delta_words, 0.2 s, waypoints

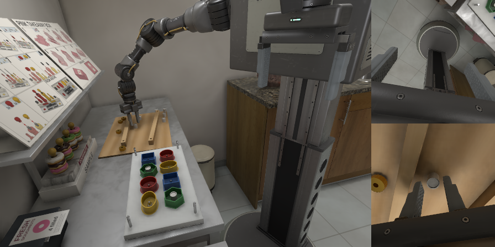R -328 460 1013, 0 100 0, 73 0 68, 33. L 184 111 350, 0 100 0, -61 0 79, 110. Base. Camera 506, -4 44 90, 100 8 0

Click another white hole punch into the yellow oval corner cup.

R right 1 down 13 tipaway 0 B500500500
